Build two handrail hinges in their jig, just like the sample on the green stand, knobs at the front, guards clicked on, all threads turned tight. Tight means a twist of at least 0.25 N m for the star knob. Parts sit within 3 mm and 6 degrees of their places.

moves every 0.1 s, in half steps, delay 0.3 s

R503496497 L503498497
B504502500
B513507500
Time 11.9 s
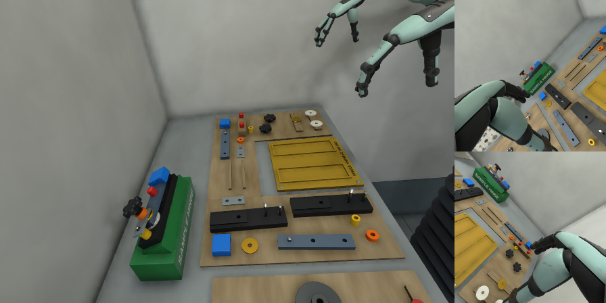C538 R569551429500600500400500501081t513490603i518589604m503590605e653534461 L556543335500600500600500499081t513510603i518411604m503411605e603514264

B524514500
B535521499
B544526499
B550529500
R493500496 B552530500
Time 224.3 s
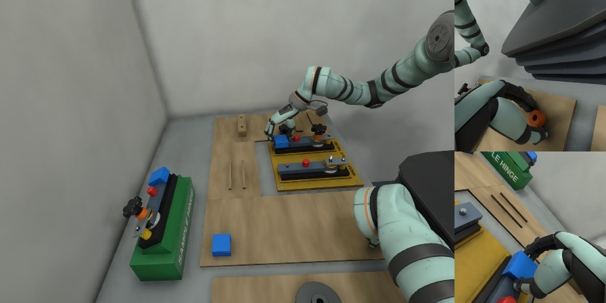C538 R526614406499600500400499502033t512515604i523560605m509561604e609600439 L562623324500600500449500414037t513485605i520436605m505436605e551568234

R503496500t503526493i498488497
Rt503525494m500488496
Rt502524494i499489497
Rt502523495m499489497
Rt501517497i499492499m499492498 Lt500496499i500503500m500502500
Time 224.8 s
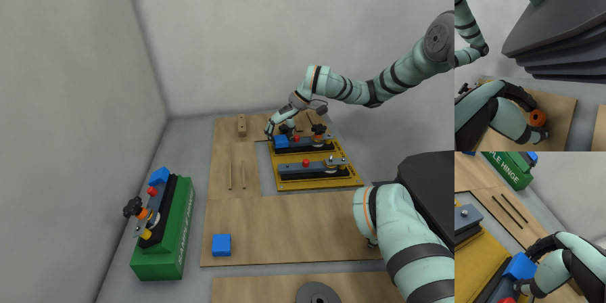C538 R526613406500600500400500501034t511514604i520561605m506561605e609599439 L562623324500600500449500414037t513485605i520436605m505436605e551568234

Rt500506500i499497500m500497500 Lt500494499i500505500m500504500
Rt500499500i499500500m501500500 Li500505500m500504500
Rt500499500i500501500m500501500 Lt500496500i500505500m500504500
Rt500498500i500502500m500501500 Lt500497500i500505500m500504500
Rt500498500i500502500m500502500 Lt500497500i500505500m500504500
Rt500495499i500505499m500505499 Lt500497500i500505500m500504500
Rt501495499i500506499m499508499 Lt500497500i500505500m500504500
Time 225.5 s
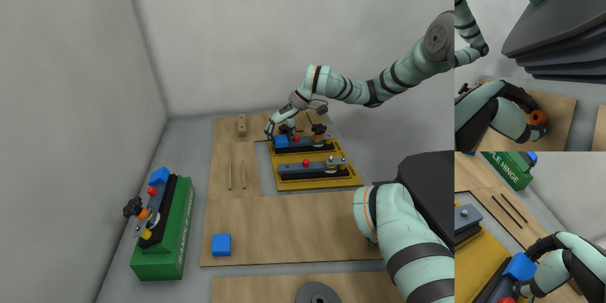C538 R526613406500600500400500501038t511512605i520563606m506563606e609599439 L562622324500600500449500414027t513480604i520441605m505440605e551568234

Rt501497500i500505500m499505500 Lt500501500i500500499m500504500
Rt501500500 Li500499500m500504500
Lt500497500i500503500m501500500
Rt501501500m500499500 Lt501490498i499505499m500501499
R501494499 L503496500i499506499
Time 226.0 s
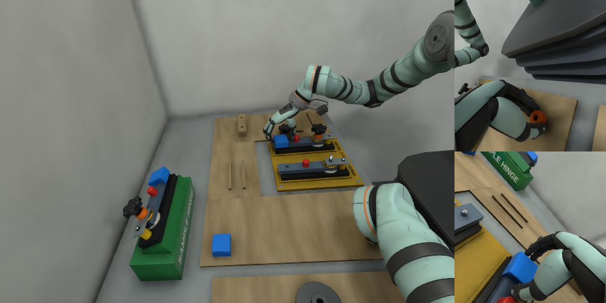C538 R526613406500600500400500501050t512507604i520569605m506570605e609599439 L562622324500600500449500414020t513478605i520447606m505446605e551568234

R501486499 L501486507500498500500t501490498m500503499
R501476501 L498474521500494500500m500504499
R505466511500498500500 L495468547501486501500t501490497i499507498m500505498
R511464526500494500500 L493466573501478501500
R520484556500486500500e536484520 L490460599500472500500t501489497
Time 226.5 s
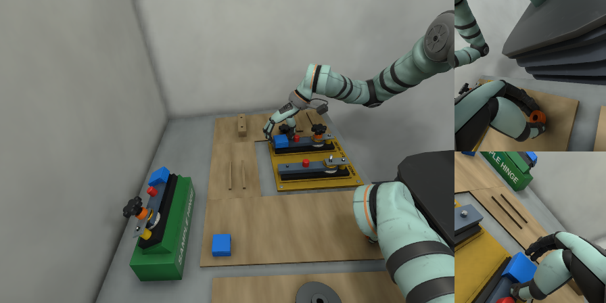C538 R526612406500600500400500501049t512508604i520570605m505570605e608599440 L562621325500600499449500414018t513477604i520447606m505446605e550567234

R527504583500480500500e563490517 L487452616500468500500t501488497i499508498
R529514594500480500500e568490513 L486450621501466501500t501486496i499508497m500506498
R531516590503480500500e558490508 L486450621503464500500
R523518564503486500500e538498499 L487454610503468500500
R512520533503492500500 L488462592501472501500
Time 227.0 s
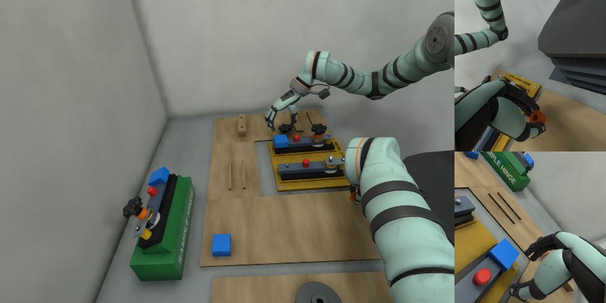C538 R530608418500600500400500492049t512508604i520570605m505570605e616595445 L559612346500600499469499405017t513476604i520447606m505446605e542564253

R505512511 L493486562503480503500
L496510537503488503500
R501496496500500500500 L498512516
Lt503486496
R501498499
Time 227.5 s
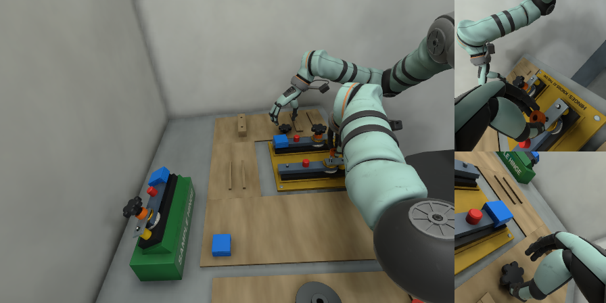C538 R535613433500600501402500480049t512508604i520570605m505570605e626594445 L556603374500600499495499400017t512476604i521448605m506446605e539558278

hold
Rt500498500i500503500m500503500
R501504499500502500500t500496500i500504500m500504500 L503496494501500499500
R503514497499502499500 L504496493500500497500
R503520497 L504500496
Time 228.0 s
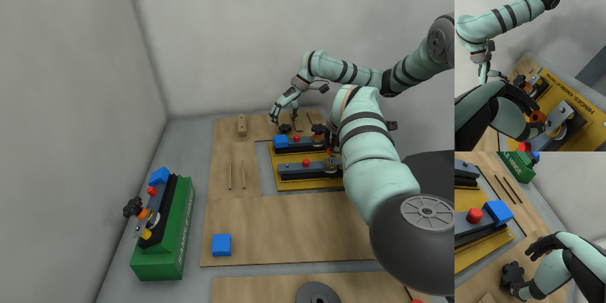C538 R535613433500600501402500480049t512508604i520570605m505570605e626594445 L555604376500600500497500400017t513476604i521448605m506447605e540559281

R501522499 L503502497
R501518499 L500504500
R501512499 L499506504
R501506499 L501506501
L503504497
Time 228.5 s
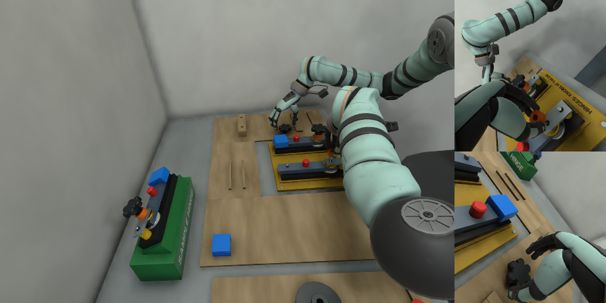C538 R535618433501600500402501481057t512505604i520574605m505574605e626596443 L556605375501600500497500400017t513476604i521448605m506447605e540559280

hold
hold
L503496497
hold
L501498499
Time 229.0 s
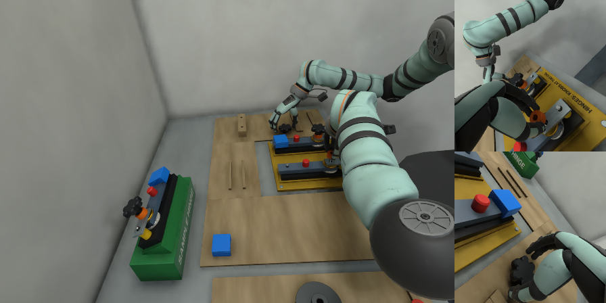C538 R535620433501600500402501481057t512505604i520574605m505574605e627597442 L555607376501600500497500400017t513476604i521448605m506447605e540561280

L501508499
L503520497
L503518497
L503510497t503486496
hold
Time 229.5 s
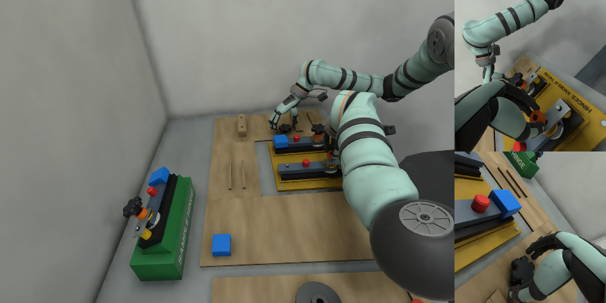C538 R535620433500600500402500481057t512505604i520574605m505574605e627597442 L555608376501600500497500400017t513476604i521448605m506447605e540561280

L501498499
Lt503488497i498507498m499505498
hold
Rt500504500i500498500m500497500 Lt502491498i499505499m500503499
Rt500507500i500496500m500495500 Lt500497500i500502500m500501500
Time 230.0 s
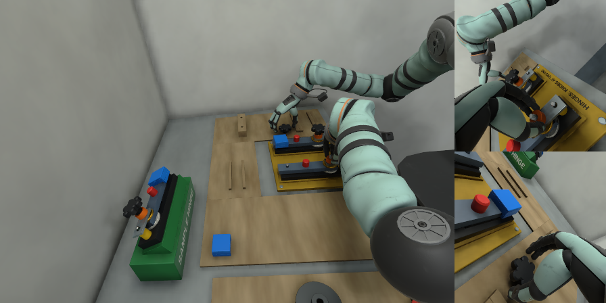C538 R535620433501600500402500481057t512505604i520574605m505574605e627597442 L555611376501600500497500400017t513476604i521448605m506447605e541563280

Ri500496500m500495500 Lt499501500i501500500m501499500
Rt500505500i500495500m500495500 Lt499501500i500499500m500499500
Rt500504500i500495500m500495500 Lt500502500i500498500m500498500
Rt500504500i500495500m500495500 Lt500502500i500498500m500497500
Rt500504500i500495500m500495500 Lt500505500i500493500m500494500
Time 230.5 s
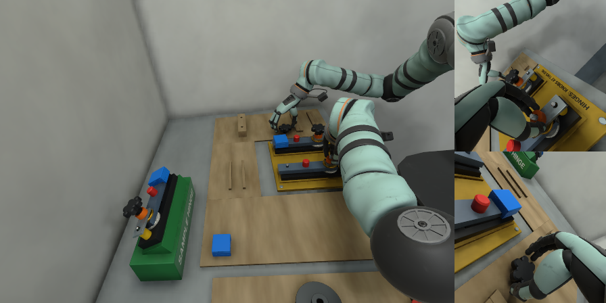C538 R535620433501600500402500481048t512510604i520571605m505570605e627597442 L555611376501600500497500400019t514478605i521447606m505446605e541563280

Rt500504500i500495500m500495500 Lt500510500i500488500m500489500
Rt500499500i500494500m500499500 Lt500510499i499487499m500488500
Rt500504500i499498500m500498500 Lt500508500
Rt501514498i499494499m500494498
Rt502524494i499491497m500490496
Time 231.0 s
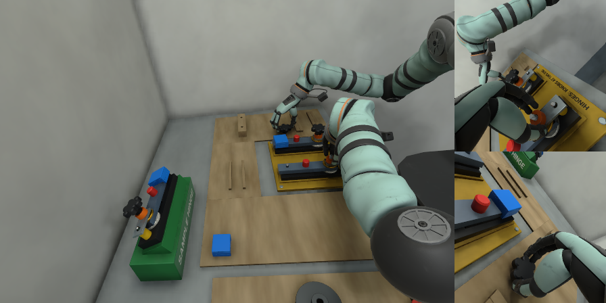C538 R535620433500600500402500481037t513514604i520564606m505563605e627597442 L555611376501600500497500400032t513483605i521439606m505439605e541563280

R503492497t502525493i499489497m499489496 L503496497
R503472497t502525493i499487497m499488496 L503486497
R501450499e488482520 L500474497
R501428499e482470531 L490466490
R503414494500498500500e481454541 L478464480
